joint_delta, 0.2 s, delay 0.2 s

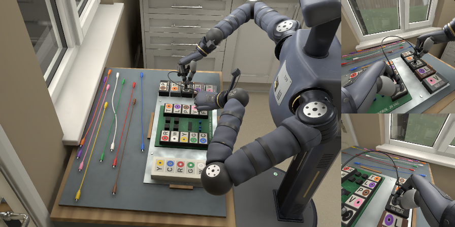R joints 59 75 -68 133 54 -49 77, 456 -183 87, 2 48 -87, 100 -1 2, 0, tips 15 39 125, 17 49 125, 7 44 72, -10 40 63, -21 39 57. L joints 67 29 -87 138 23 -79 111, 377 -62 85, 1 -54 -84, -99 11 -9, 0, tips 15 -37 125, 17 -49 125, 7 -44 74, -9 -41 65, -21 -39 59. Torso joints 632. Base. Camera 445 889 977, 5 -70 -71, -100 -8 1

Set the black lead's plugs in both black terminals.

R501499501500501498500500t501514496i502489496m500500495r500500495l501500497 L491503478492475514507501t500487496i501509496m500500497r499500498l500499499 T499 B500500500
